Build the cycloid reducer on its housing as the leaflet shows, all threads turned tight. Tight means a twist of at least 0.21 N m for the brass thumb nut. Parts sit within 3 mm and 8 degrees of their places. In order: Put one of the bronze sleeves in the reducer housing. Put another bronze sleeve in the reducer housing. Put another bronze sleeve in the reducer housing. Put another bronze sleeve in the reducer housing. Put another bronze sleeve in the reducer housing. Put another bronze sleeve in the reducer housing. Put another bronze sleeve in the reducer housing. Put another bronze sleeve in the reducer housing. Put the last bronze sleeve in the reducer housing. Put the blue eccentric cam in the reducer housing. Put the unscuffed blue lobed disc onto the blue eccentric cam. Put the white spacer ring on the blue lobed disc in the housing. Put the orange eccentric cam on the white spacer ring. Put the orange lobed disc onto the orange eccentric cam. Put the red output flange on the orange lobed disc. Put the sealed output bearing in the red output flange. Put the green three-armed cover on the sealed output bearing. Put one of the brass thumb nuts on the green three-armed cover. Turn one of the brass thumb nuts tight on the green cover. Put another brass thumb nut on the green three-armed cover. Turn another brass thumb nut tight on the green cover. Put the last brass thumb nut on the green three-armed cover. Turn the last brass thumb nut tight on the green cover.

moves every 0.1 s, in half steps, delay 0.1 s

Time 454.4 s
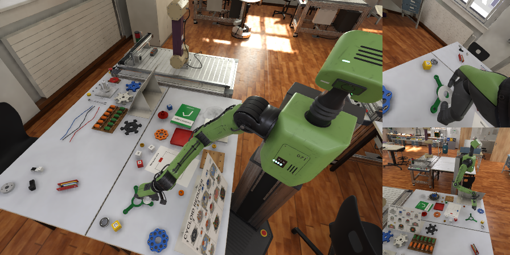C548 R454736341500600500400500508025t516519607i517574608m506545565r490542558e524680399

B500500431
B500500426
R500498500 B500500422
B500500419
B500500416
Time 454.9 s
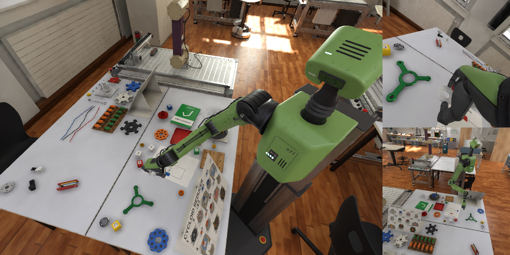C548 R456736378500600500406500533025t516519607i517574608m506545565r490542558e538680416

B500500413
B500500412
B500500411
R502500501 B500500410
B500500411
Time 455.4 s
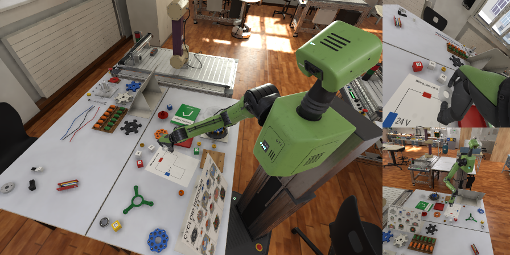C548 R471736421500600500420500560025t516519607i517574608m506545565r490542558e561680432

B500500413
Rt502504499i500496499 B500500414
B500500417
B500500421
B500500425
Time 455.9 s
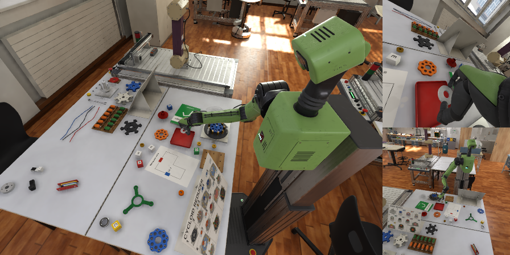C548 R499737457500600500442500582025t517519607i516574608m506545565r490542558e588680440

B500500430
R498498499 B500500434
B500500440
B500500446
B500500454
